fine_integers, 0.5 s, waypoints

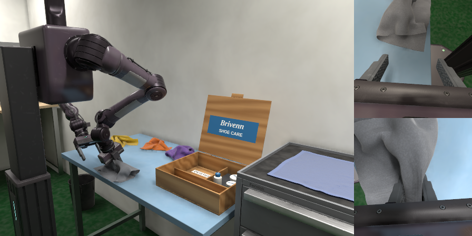R 274 -30 25, 42 0 -91, 91 1 42, 26. L 238 164 49, 0 -74 -67, -100 0 0, 90. Base. Camera -363 -1035 523, 71 68 -21, 69 -72 0
27373,-2991,2499,19764,19873,4314,2596,23847,16390,4931,17253,-17264,7617,8975,0,0,0

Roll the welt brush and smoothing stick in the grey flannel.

27518,-2852,2499,19870,19968,4189,3796,23835,16423,4915,17251,-17260,7617,8975,-11,-5,-1
